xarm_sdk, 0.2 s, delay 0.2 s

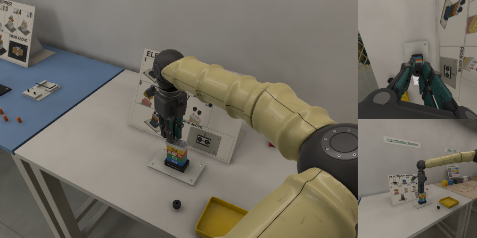R 736 20 145, 0 0 -100, 95 -33 0, 20. Base. Camera 200 -351 744, 65 41 -64, 54 -84 1
arm.set_servo_cartesian([735.9, 19.6, 145.0, -180.0, 0.1, 71.0])
arm.set_gripper_position(150)
base.move(0.0, 0.0, 0.0)

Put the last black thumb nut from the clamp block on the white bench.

arm.set_servo_cartesian([737.3, 19.2, 147.9, -179.9, 0.1, 116.6])
arm.set_gripper_position(0)
base.move(0.2, 0.0, 0.0)
